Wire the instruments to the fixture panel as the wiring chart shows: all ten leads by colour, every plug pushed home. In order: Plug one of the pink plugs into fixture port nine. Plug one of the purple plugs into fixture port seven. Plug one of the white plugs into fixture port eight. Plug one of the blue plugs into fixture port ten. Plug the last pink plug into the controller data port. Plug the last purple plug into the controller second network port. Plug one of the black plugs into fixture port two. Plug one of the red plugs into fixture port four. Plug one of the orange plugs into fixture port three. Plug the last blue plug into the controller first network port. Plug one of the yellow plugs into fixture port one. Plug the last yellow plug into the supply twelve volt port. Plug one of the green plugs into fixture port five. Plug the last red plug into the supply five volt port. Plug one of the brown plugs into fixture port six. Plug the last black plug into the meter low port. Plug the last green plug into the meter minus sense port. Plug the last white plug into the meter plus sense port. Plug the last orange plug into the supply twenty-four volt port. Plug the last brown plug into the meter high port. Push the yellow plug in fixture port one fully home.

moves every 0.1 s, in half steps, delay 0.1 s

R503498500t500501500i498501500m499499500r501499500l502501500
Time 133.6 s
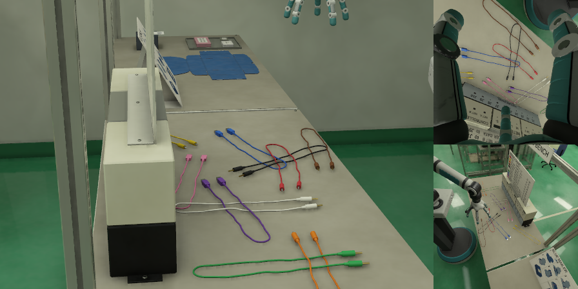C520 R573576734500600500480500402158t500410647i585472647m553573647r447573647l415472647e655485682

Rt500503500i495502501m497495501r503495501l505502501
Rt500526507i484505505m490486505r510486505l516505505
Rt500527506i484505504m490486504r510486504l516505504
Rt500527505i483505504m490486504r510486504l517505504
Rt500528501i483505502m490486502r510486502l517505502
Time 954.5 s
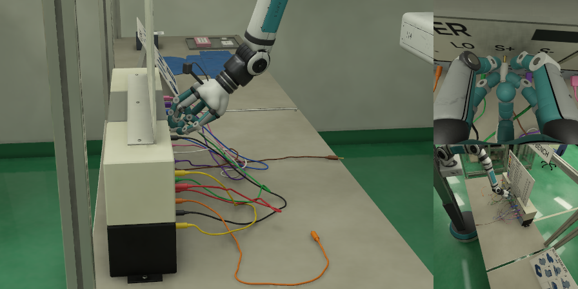C520 R477631644427567486542560568019t500476647i523492647m505505641r513483593l486495646e559497629

R497496497
R497496497
R497496497
R497496497
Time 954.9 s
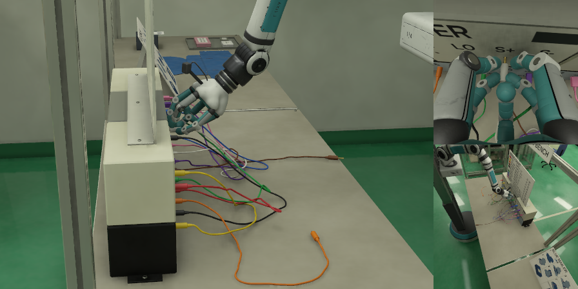C520 R476631644427567486542560568019t500476647i523492647m505506641r513483593l486495646e559497629

hold
hold
R499498499
R497500497
R497500497
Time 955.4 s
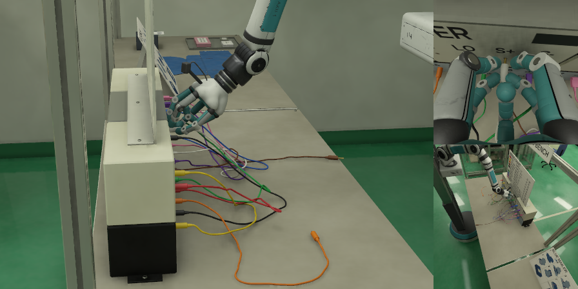C520 R476631644427567486542560568019t500476647i523492647m504506641r513483593l485495646e559497629

R496500499
R496498499
hold
hold
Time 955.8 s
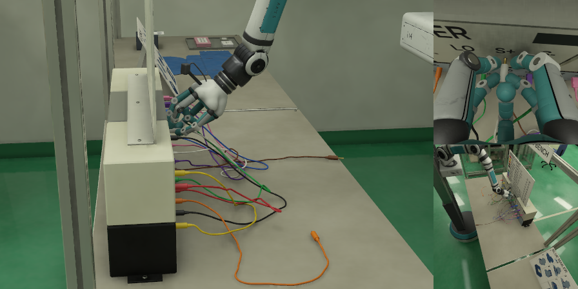C520 R476632644427567486542560568019t500476647i523492647m504506641r513483593l485496646e559498629

R496494499
R496492499
R496492499
R494494497
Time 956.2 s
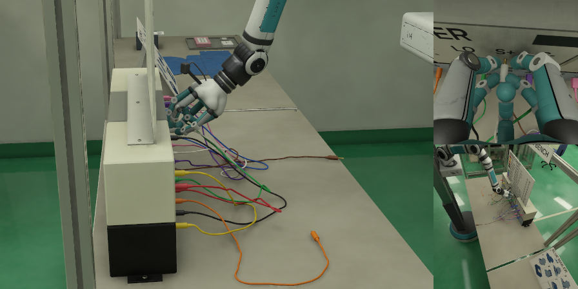C520 R475631644427567486542560568020t500476647i523492647m504507641r513483593l485496646e559497628

hold
hold
hold
Rm504506501l493498500
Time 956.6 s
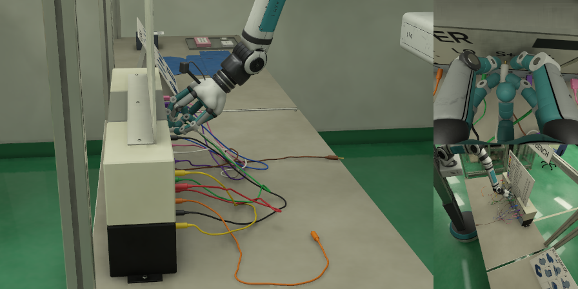C520 R475631644427567486542560568020t500476647i523492647m504507641r513483593l485496646e559497628

hold
Rm504506501l493497500
R503498500m504506500l497498501
Ri501499500m504506500l501500501
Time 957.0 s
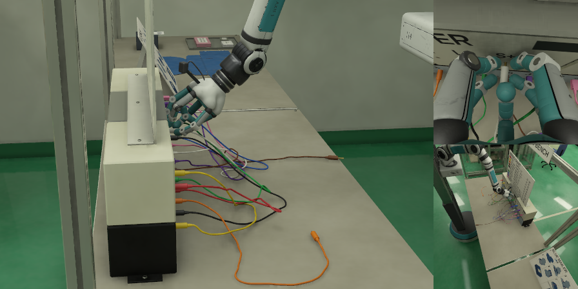C520 R474631644427567486542560568025t500476647i523493647m508513642r513483593l478493646e558497628

Ri501499499m504505500l503501500
Rm503503502
Rm501501502
Ri500500501m500499503
Rl500500501
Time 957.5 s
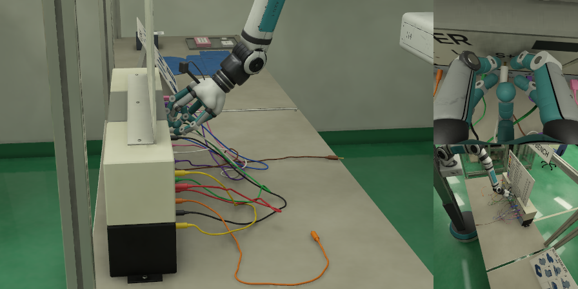C520 R475631644427567486542560568029t500476647i524492646m512518643r513483593l480494646e558497628

Rm500499502
Ri499501500
hold
R506500500500502500500
R510502498500504503500
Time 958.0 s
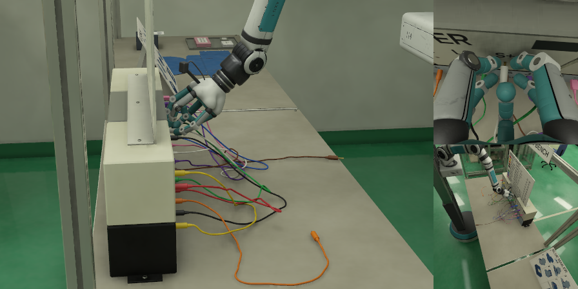C520 R475631644427567486542560568028t500476647i523493647m512517646r513483593l480494647e559497628

R515502498499506504500
R520504496499508504500
R517504499500508503500
R513502498500506503500
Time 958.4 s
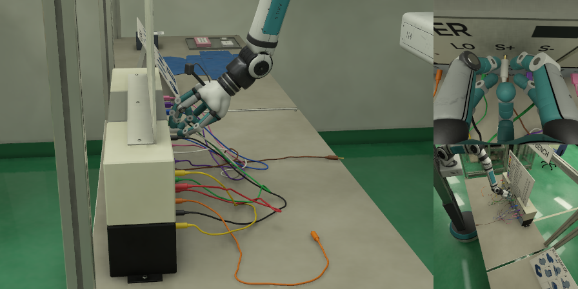C520 R478632644425565489544561566028t500476647i523493647m512517646r513483593l480494647e559497629

R507500498
hold
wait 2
Rm495493499l509502498
Rl510503497
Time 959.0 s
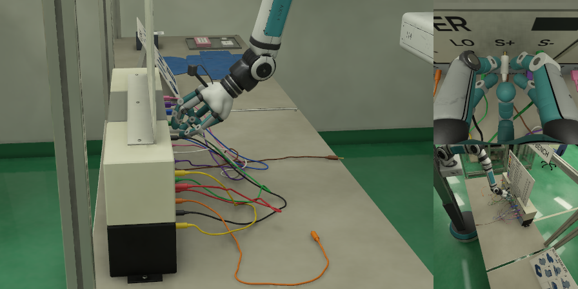C520 R478632644424564491545562565028t500476647i523493647m512517646r513483593l481494647e559497629

Rm495492498l510503497
Rm494491496l511503496
Rm494491495l511503495
Rm493491495l511504494
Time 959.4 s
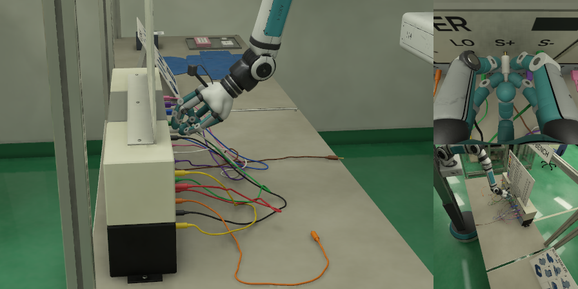C520 R478632644424565491545562565021t500476647i523493647m506508645r513483593l491497644e559497629

Rm492491494l511505493
hold
Rl510505493
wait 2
R497498497
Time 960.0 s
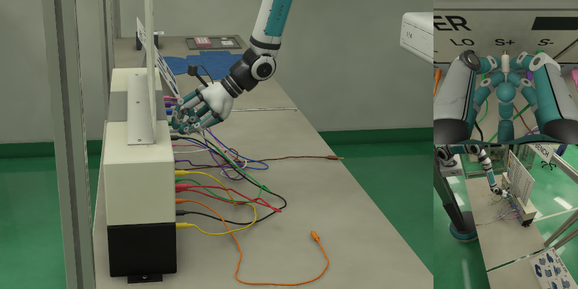C520 R479632644424565491545562565021t500476647i523493647m506507645r513483593l492496644e559497629

R493496496
R490494496
R487492496
R486494498
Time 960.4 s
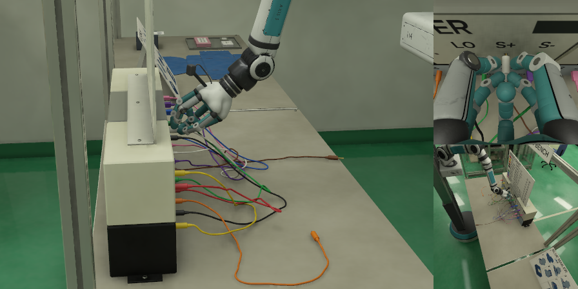C520 R478632643424565491545562565021t500476647i523493647m505508645r513483593l492497644e558497628

R486494498
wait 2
R490496499
hold
Rm495489493
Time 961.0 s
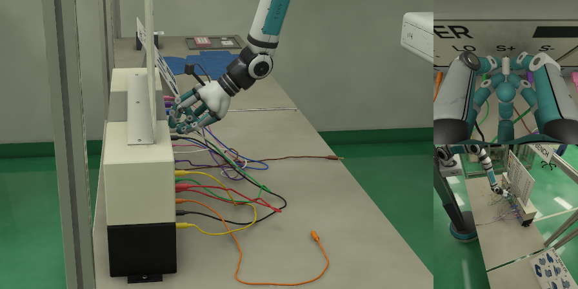C520 R477631643425565491545562565021t500476647i523493647m504510645r513483593l491498644e558497628

R487496499
R483496498
R480496498
R480496498
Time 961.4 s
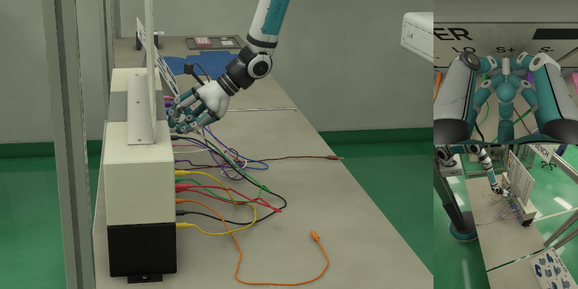C520 R476631643425565491545562565022t500476647i523493647m504510645r513483593l491499644e558497627

hold
hold
R493498499
R497500500
R497500500
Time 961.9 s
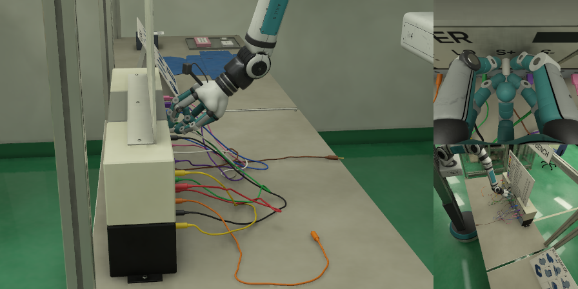C520 R476631643425565491545562565022t500476647i523493647m504510645r513483593l491499644e558497627

hold
hold
Rm504506501l493498501
hold
Rm504506500l493498500
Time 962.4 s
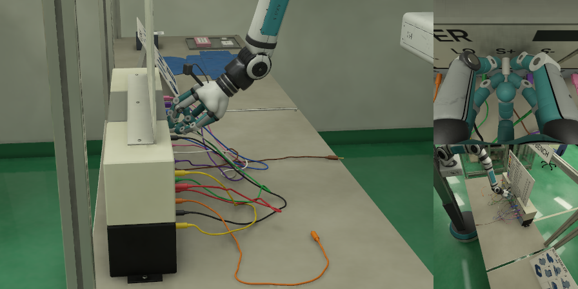C520 R476631643424565491545562565023t500476647i523493647m506511645r513483593l489498644e558498627

Rm504506500l493497500
Rm504505500l493497500
Rm503502501l495498501
Rl498499502
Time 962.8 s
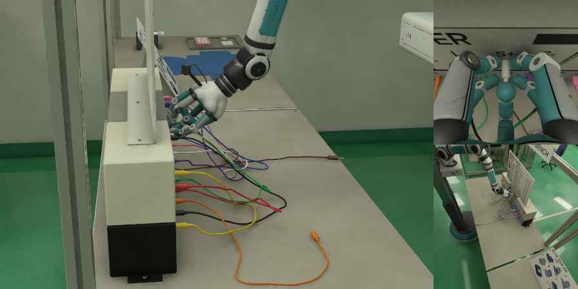C520 R475631643424565491545562565029t500476647i523493647m511518645r513483593l480494644e558498627

Rm501499501
Rm500499501l501500502
Rl501500501
hold
Rl501500500
hold
R506494500
R511488500
